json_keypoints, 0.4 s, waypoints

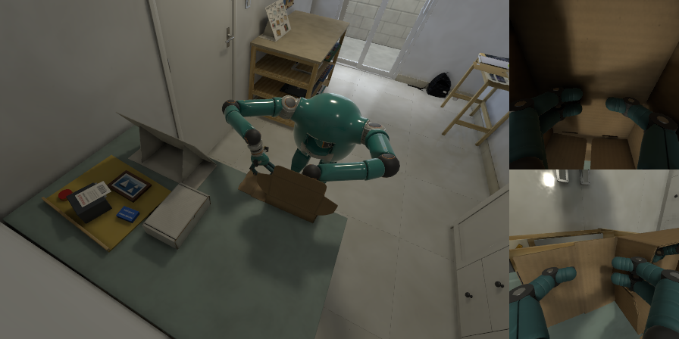R 503 -166 880, 0 37 -93, -1 93 37, 45, tips 0 -32 129, 12 30 131, -12 30 130. L 546 -8 854, -4 -20 -98, 100 3 -5, 30, tips 0 24 129, 12 -23 130, -12 -23 131. Base. Camera 1229 69 1794, -61 -25 -75, -45 89 7
{"right": {"points": [502.6, -210.4, 991.7, 503.0, -196.5, 868.2, 502.2, -136.1, 892.0], "thumb": [0.0, -31.9, 129.5], "index": [11.5, 30.4, 131.1], "middle": [-11.5, 29.8, 130.1]}, "left": {"points": [551.5, 16.4, 971.2, 571.2, -7.3, 852.6, 521.8, -8.6, 855.0], "thumb": [0.0, 23.7, 129.4], "index": [11.5, -22.6, 129.9], "middle": [-11.5, -23.2, 131.0]}, "base": [0.0, 0.0, 0.000]}

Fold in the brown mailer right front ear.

{"right": {"points": [497.7, -135.2, 1002.3, 499.5, -145.1, 878.3, 498.8, -80.9, 890.4], "thumb": [0.0, -31.7, 130.0], "index": [11.5, 30.2, 131.1], "middle": [-11.5, 30.3, 130.3]}, "left": {"points": [550.9, 16.3, 957.8, 573.0, -7.7, 838.9, 516.7, -9.2, 842.2], "thumb": [0.0, 25.0, 132.1], "index": [11.5, -31.3, 136.0], "middle": [-11.5, -23.4, 131.1]}}
